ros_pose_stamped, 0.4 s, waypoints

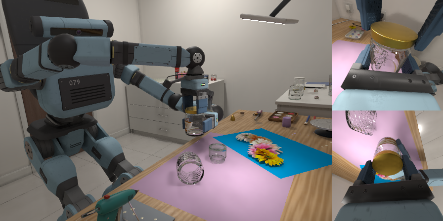R 729 19 217, 0 0 -100, -92 39 0, 67. L 729 19 154, 2 -100 0, -100 -2 0, 71. Camera 1115 -659 401, -59 77 -24, 80 59 -5
right_pose: {position: {x: 0.7291, y: 0.0194, z: 0.2174}, orientation: {x: 0.551, y: -0.835, z: 0.002, w: 0.000}}
right_gripper: {position: 0.0673}
left_pose: {position: {x: 0.7286, y: 0.0189, z: 0.1541}, orientation: {x: 0.504, y: -0.496, z: 0.505, w: 0.495}}
left_gripper: {position: 0.0710}

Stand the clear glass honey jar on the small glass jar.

right_pose: {position: {x: 0.7286, y: 0.0201, z: 0.2185}, orientation: {x: 0.724, y: -0.689, z: 0.002, w: -0.001}}
right_gripper: {position: 0.0550}
left_pose: {position: {x: 0.7278, y: 0.0191, z: 0.1539}, orientation: {x: 0.501, y: -0.500, z: 0.501, w: 0.498}}
left_gripper: {position: 0.0550}
